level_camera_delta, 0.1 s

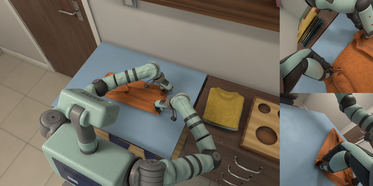R -6 1110 609, -14 99 8, -88 -16 45, 0, tips 11 31 105, 18 43 106, 2 43 105. L 45 1111 727, -7 99 12, -93 -11 35, 0, tips 12 -29 105, 18 -40 105, 3 -39 106. Base. Camera 1125, -8 83 55, 100 10 0

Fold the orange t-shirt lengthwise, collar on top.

R501502500500500500500t506538477i497476486m503487492 L500502500500500500500t506461478i496524485m502514491 B500500500
